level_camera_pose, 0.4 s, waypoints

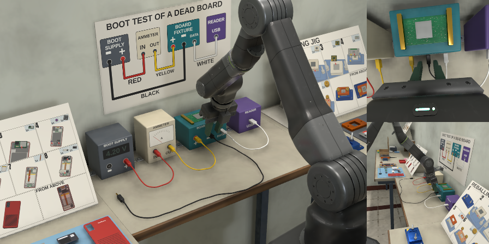R 73 899 1611, -18 94 30, 86 0 51, 28. Camera 968, -1 47 88, 100 3 0
R518725653482594530586500551028

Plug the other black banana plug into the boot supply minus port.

R506715635482594529585500552028
